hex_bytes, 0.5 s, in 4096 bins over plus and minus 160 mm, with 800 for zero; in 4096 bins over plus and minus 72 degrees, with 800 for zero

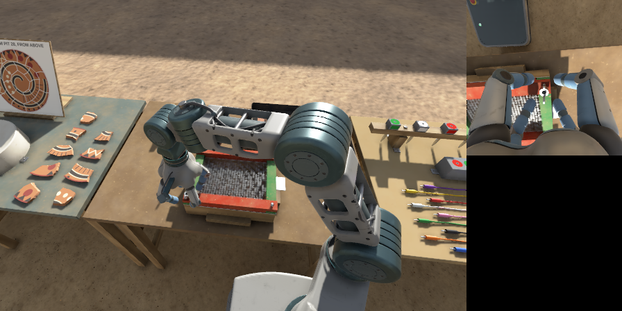R -136 581 346, 0 100 0, -56 0 83, 58, tips 0 -39 158, 38 0 157, 0 38 158, -38 0 157. Base. Head 9 50. Camera 689, 0 77 64, 100 0 0

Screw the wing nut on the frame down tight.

7046517B47FE8007D3A12800800800813800804800800800800800800800800800800800
